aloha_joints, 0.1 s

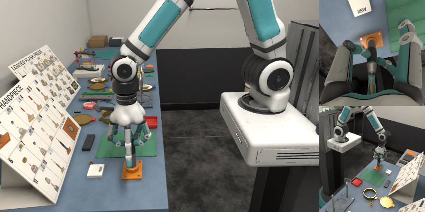R joints -9 16 124 0 41 168, 481 67 107, 0 0 -100, -93 -36 0, 20, tips 0 -18 132, 90 -29 145, 11 14 133, -11 14 133, -95 -31 143. Torso joints 695. Base. Camera 392 720 558, -1 -90 -44, -100 1 -1
[-0.156, 0.274, 2.159, -0.002, 0.710, 2.934, 0.12, 0.000, -0.018, 0.132, 0.090, -0.029, 0.145, 0.011, 0.014, 0.133, -0.011, 0.014, 0.133, -0.095, -0.031, 0.143, 0.695, 0.000, 0.000, 0.000]

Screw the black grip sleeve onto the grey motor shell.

[-0.159, 0.274, 2.159, -0.004, 0.712, 2.930, 0.03, 0.000, -0.015, 0.130, 0.090, -0.029, 0.145, 0.008, 0.011, 0.131, -0.009, 0.011, 0.131, -0.096, -0.031, 0.142, 0.695, 0.000, 0.000, 0.000]
